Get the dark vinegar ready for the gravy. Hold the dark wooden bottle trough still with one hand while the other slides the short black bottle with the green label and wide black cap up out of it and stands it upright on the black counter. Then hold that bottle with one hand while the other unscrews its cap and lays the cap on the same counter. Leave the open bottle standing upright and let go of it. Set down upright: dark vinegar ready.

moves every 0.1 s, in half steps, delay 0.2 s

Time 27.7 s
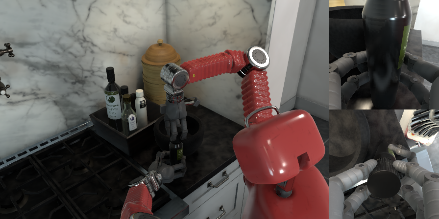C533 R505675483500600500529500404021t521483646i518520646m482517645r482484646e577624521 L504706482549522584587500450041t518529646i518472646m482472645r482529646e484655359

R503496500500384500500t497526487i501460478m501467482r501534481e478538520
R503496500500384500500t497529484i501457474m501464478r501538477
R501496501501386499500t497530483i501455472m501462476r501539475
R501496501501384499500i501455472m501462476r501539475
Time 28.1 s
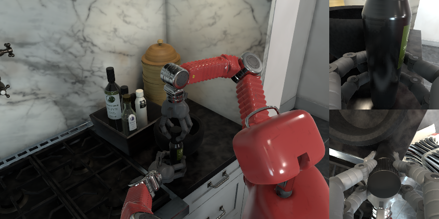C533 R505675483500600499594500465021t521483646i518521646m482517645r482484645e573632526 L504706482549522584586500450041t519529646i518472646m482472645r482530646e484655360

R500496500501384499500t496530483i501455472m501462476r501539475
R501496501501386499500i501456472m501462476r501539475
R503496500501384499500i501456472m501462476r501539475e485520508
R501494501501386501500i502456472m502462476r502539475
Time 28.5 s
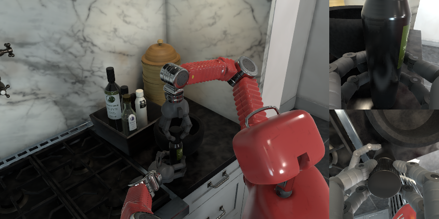C533 R505675483500600499590500544021t521483646i518520646m482517645r482484645e570637528 L504706482549522584586499450041t519529646i518472646m482472645r482530646e484655360

R500494500501386501500i502456472m502462476r502539475
R500494500503386500500i502456472m502462476r502539475
R501494499503386500500i502456472m502462476r502539475
R500494500500386500500i502456472m502462476r502539475
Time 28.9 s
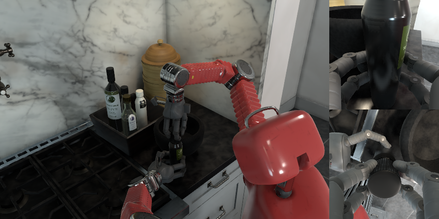C533 R505675483500600499538501593021t521483646i518520646m482517645r482484645e567641530 L504706482549522584586499450041t519529646i518472646m482472645r482529646e484655360

R501494501500386500500i502456472m502462476r502539475
R500494500501386501500i502456472m502462476r502539475
R501494499501386501500i502456473m502462477r502539476e489510502
R501494499501386501500i502456473m502462477r502539476
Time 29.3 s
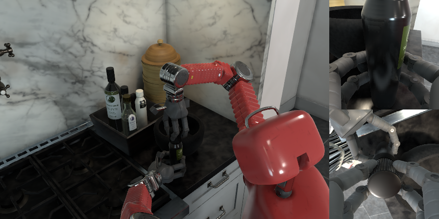C533 R505675483500600499450501586021t521483646i518520646m482517645r482484645e566643530 L504706482549522584586499450041t519529646i518472646m482472645r482529646e484655360

R500494500500386500500i502456472m502462476r502539475
R501492499500414500500i502456473m503462477r503539476
R501492499500458500500i503456473m503462477r503539476
R501490499i503456473m503462477r503539476
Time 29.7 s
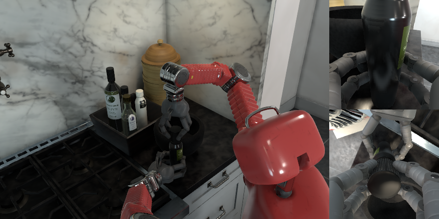C533 R505674483500600500405500532021t521483646i518520646m482517645r482484645e564645531 L504706482549522584586500449041t519529646i518472646m482472645r482529646e484655360

Rt496524488i503463480m503469483r503532482
Rt496521490i503467483m503473486r503528485
Ri503466482m504473486r503528485
Ri503466482m504473486r504528485 Lt500467486m500542480r500455477
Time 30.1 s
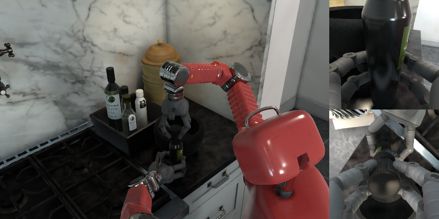C533 R505673483500600500401500514021t521483646i518520646m482517645r482484645e564644531 L504706482549522584586500449041t518529646i518472646m482472645r482529646e484655360

R501490499i504466482m504473486r504528485
R501476499i504466483m504473487r504528486
R501456501i504466483m504473487r504528486
R501444501i504466483m504473487r504528486
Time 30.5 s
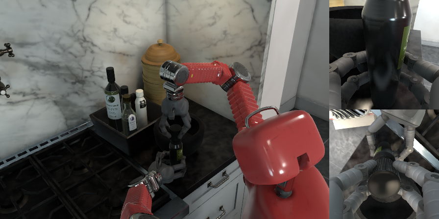C533 R505672483500600500401500515022t520483646i518520646m482517645r482483646e564644530 L504706482549522584586500449041t519529646i518472646m482472645r482529646e484655360

R512452516500504500500i504466483m504473487r504528486e518472490
R526474538501510501500i504466482m504473487r504528485e537500502
R538490557500512500500i504466482m504473487r504528485e546524512
R539498559500512500500i504466482m504473487r504528485e550526511
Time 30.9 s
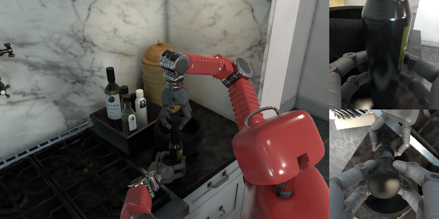C533 R506663485500600500401500517022t520483646i518520646m482517645r482483646e565638528 L504706482549522584586500449041t519529646i518472646m482472645r482529646e484655360

R536500549501512499500t496524489i504464481m504471485r504530484e554510503
R533500540501510499500t496526487i504460477m504467482r504534480e555502499
R532498538501510499500t496529485i504457474m504464479r504538477e554496494
R536500540501510501500t496527487i504460477m504467482r504534480e556498493
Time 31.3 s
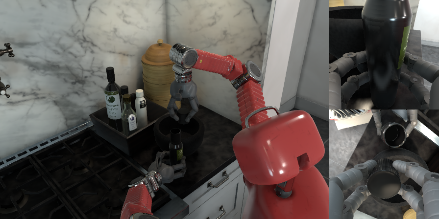C533 R513663496500600500403500525022t520482646i518520646m482517645r482483646e576643530 L504706482549522584586500449041t519529646i518472646m482472645r482529646e484655360

R543502539503508500500t496522490i505466483m505473487r505528486e563504492
R550504538501506499500t496525488i504462479m505469484r505532482e566506489
R555508537501506499500t496524489i505464481m505471485r505530484e573502483
R567510542500506500500t496527486i504460477m505467482r505534480e598490465
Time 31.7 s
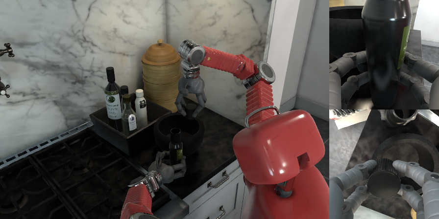C533 R521664504500600500405500531022t520482646i518520646m482517645r482483646e587643529 L504706482549522584586500449041t519529646i518472646m482472645r482529646e484655360

R583514547500508500500t496531483i504455472m504462477r504539475e620478445
R592518551500510500500i504455472m504462477r504539475e627472426
R595522554501510499500i504456472m505462477r504539475e611488429
R591532550501510499500i504456472m505462477r504539475e589518447
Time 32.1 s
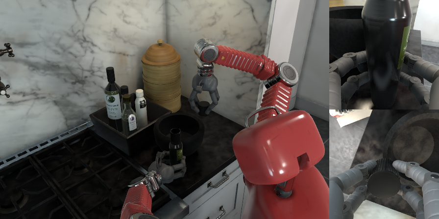C533 R536667513500600500407500536022t520483646i518520646m482517645r482484646e607642522 L504706482549522584586500449041t519529646i518472646m482472645r482529646e484655360

R584544548501510499500i504456472m505462477r505539475
R570562539500510500500i504456472m505462477r505539475e559558473
R556582533501512499500i505456472m505462477r505539475
R536596522501512499500i505456472m505462477r505539475
